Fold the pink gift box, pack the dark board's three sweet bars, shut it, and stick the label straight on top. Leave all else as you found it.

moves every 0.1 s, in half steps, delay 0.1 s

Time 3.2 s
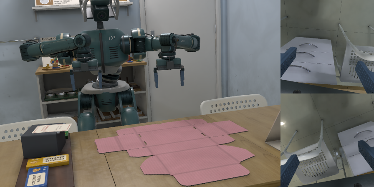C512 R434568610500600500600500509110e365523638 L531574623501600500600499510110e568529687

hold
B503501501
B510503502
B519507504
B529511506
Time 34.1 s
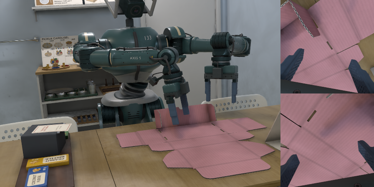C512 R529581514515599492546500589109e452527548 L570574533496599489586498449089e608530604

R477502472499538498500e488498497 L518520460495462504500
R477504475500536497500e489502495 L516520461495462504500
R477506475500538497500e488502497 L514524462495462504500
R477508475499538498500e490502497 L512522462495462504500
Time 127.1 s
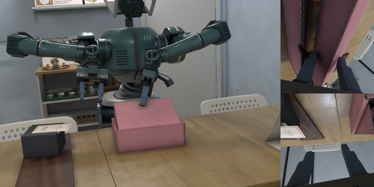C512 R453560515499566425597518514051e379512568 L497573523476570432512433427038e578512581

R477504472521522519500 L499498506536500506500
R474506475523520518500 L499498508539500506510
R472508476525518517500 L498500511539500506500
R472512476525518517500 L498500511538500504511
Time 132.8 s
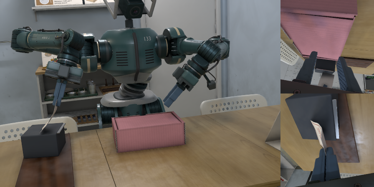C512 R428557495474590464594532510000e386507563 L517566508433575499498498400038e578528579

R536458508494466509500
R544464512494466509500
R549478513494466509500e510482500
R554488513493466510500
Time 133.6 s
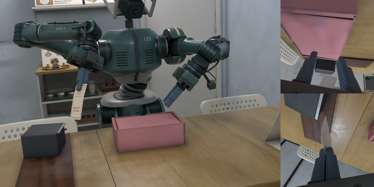C512 R449548501485582445573546549000e389502563 L517566508433575499498498400038e578528579

R557508513493466510500
R555508514493466510500e518492491
R555508514492466509500e520488493
R555508514492466509500e518494491
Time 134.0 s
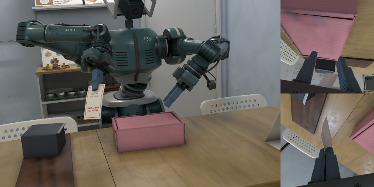C512 R461549504494578438555555563000e393501561 L517566508433575499498498400038e578528579

R555508514493466510500
R555510514493466510500
R555512514492468509500
R553512515492468509500
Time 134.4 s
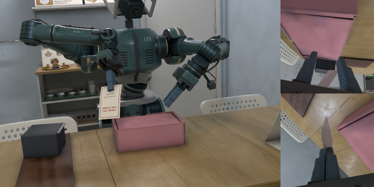C512 R473551507505574433533562571000e397501559 L517566508433575499498498400038e578528579

R553512515492466509500
R555514514490466510500
R554514513489466508500e525498489
R555514514489466508500
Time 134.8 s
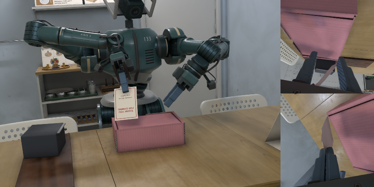C512 R485554510517570430510569571000e402502556 L517566508433575499498498400038e578528579

R553512515489466508500
R548514514492470509500
R530508508495482504500
R511502502498494501500
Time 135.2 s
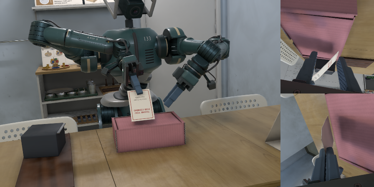C512 R496557513529566431490574566000e407502554 L517566508433575499498498400038e578528579

hold
hold
hold
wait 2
R500498500
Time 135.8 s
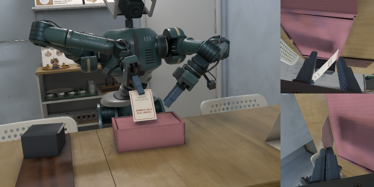C512 R496557513529566431489574566000e408502553 L517566508433575499498498400038e578528579

hold
hold
hold
R496512495
R494524495
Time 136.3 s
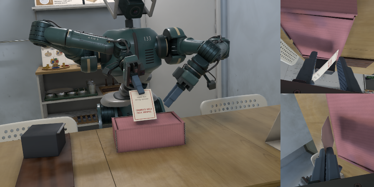C512 R496557513529566431489574566000e408502553 L517566508433575499498498400038e578528579

R492530509
R493530525
R494534529
R496536525 L494504499
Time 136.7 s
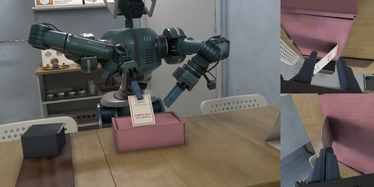C512 R495562515529566431489574566000e407505553 L517566508433575499498498400038e578528579

R498538521e508514494 L462520498
R499538518 L427536499
R497540512 L416542500
R499538508 L424536498
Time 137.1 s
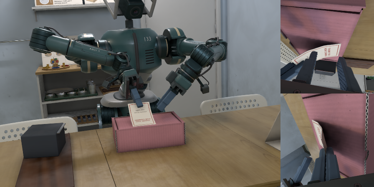C512 R494570519529566431489574566000e408509551 L512569508433575500498498400038e574530577

R499526506 L444528499
L464520499
R500500500 L483518500
L493520500e493506498
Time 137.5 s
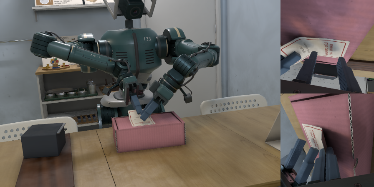C512 R494576521529566431489574566000e409512550 L497576507433575500498498400038e566534575

L500524500e496506498
R500500500500500500512 L502526499e496510498
Le497512500
L502526499
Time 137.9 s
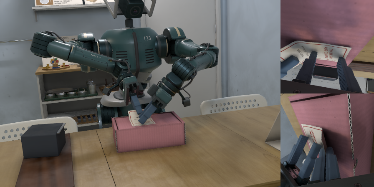C512 R494576521529566431489574566002e409512550 L496579507432574500498498400038e565535575

hold
hold
hold
R499500498503502500500
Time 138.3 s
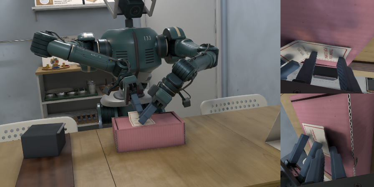C512 R494576521529566431489574566012e409512550 L496579507432574499498497400038e565535575

R498498504514502502503
R498496511528500504505
R497494520534500505500
R496494528534500505503
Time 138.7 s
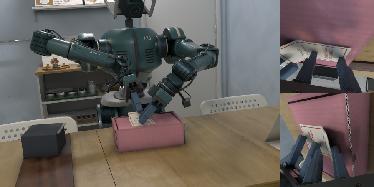C512 R494575523527573437488567573017e408510551 L496579507432573499498497400038e565535575

R494494536534498505500
R490484547532498504540e488474514
R476462538522500503500
R456440528 L502522499
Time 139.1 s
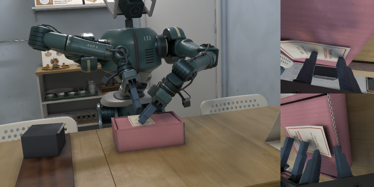C512 R492573531525587457486547587029e407505553 L495579507432573499498497400037e565536575

R433440510 L502504499
R418452493500500500500 L501488504
R411460483 L498484524e526484505
R414464484 L495488544e545486514
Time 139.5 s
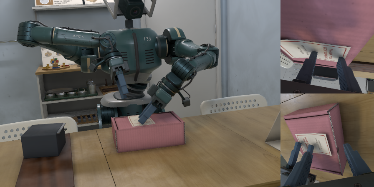C512 R479561533524589460486544589060e392502562 L495578508433574500498498400038e566535575

R445480489e454510536 L498506534e532498509
L499518513
L500520500
L502522499
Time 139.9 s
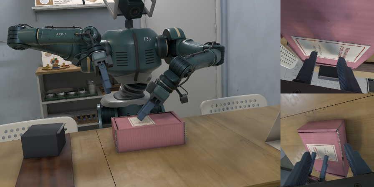C512 R467556531525588460486544589060e380504569 L495578514433575499498497400038e572534577

R500500500 L500516500
L500514500
L500500500
L501488504
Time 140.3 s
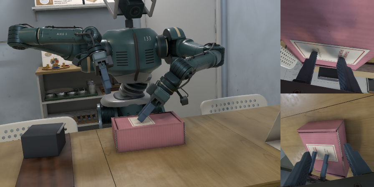C512 R467556531524588460486544589060e381504569 L495579514433574499498497400037e572535577

L496484525
L495490544
L495506534
L498516511e508500504
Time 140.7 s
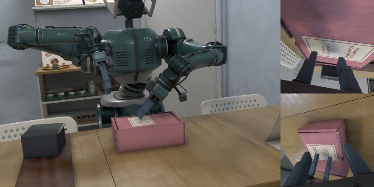C512 R467556531524589460486544589060e381504569 L494577517433575499498497400038e576534579

L500522503
L500518500
L500516500
hold
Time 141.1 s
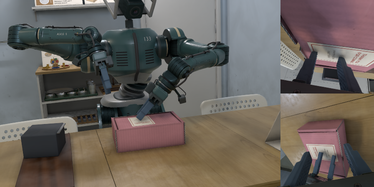C512 R467556531524588460486544589060e381504569 L494579520433574499498497400038e577534579

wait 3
R500502497
hold
R500502497
hold
hold
L504474502
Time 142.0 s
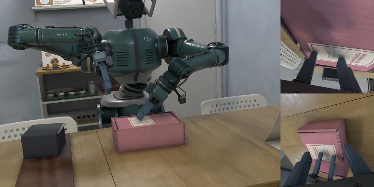C512 R467556531524588460486544589060e381504569 L494579520433574499498497400038e577535579

L512434503503502498523
L536416508e528454511
L563432515500500500500
L583448518
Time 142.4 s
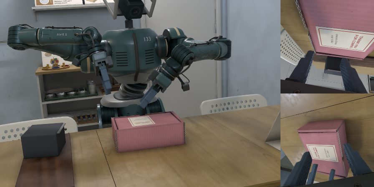C512 R467556531524589460486544589060e381504569 L497569521433574500498498400050e580529580

L590458521
L593466521e556484543
L584470520
L554482513
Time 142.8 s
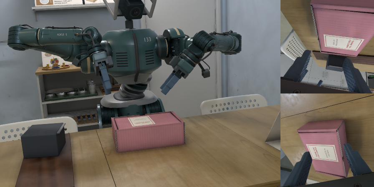C512 R467556531524589460486544589060e381505569 L519558526433574499498497400061e593525589

hold
hold
hold
L500500500
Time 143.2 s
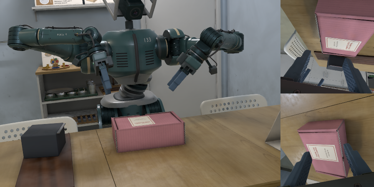C512 R467556531524589460486544589060e381505569 L523556527433574500498498400061e596524592

hold
hold
hold
hold
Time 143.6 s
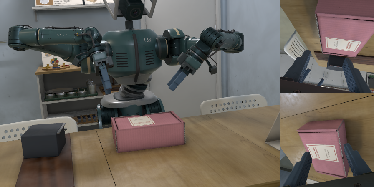C512 R467556531524589460486544589060e381505569 L523556527433574500498498400061e596524592

hold
hold
hold
hold
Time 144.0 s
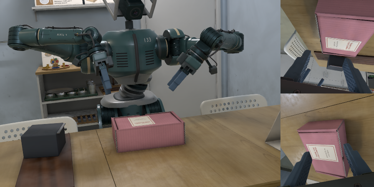C512 R467556531524589460486544589060e381505569 L523556527433574500498498400061e596524592

done
